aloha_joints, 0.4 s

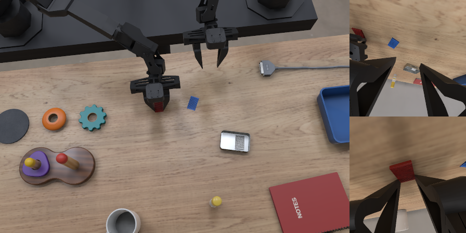R joints 61 53 57 -31 58 74, 438 17 15, 51 1 -86, -1 100 0, 27. L joints 56 5 116 -37 46 79, 360 187 122, 53 0 -85, 1 100 1, 44. Camera 788 55 894, -34 1 -94, 11 99 -3
[0.973, 0.094, 2.032, -0.654, 0.795, 1.372, 0.66, 1.057, 0.927, 0.990, -0.548, 1.008, 1.296, 0.41]

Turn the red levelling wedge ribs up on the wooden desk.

[0.973, 0.093, 2.032, -0.654, 0.795, 1.372, 0.66, 1.061, 0.928, 0.993, -0.557, 0.997, 1.297, 0.63]
